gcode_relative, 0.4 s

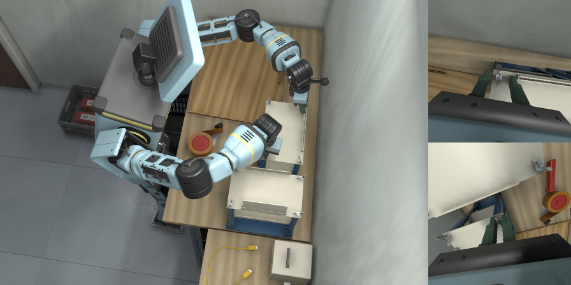R 490 -104 273, 0 0 -100, -100 8 0, 12. L 608 140 273, 22 0 -98, 0 -100 0, 42. Base. Camera 507 -849 1778, -12 45 -89, 98 22 -2

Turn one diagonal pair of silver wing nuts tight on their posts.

T1 G91 G1 X0.2 Y0.6 Z0.9 A-0.1 B-0.3 C19.9 S38.0
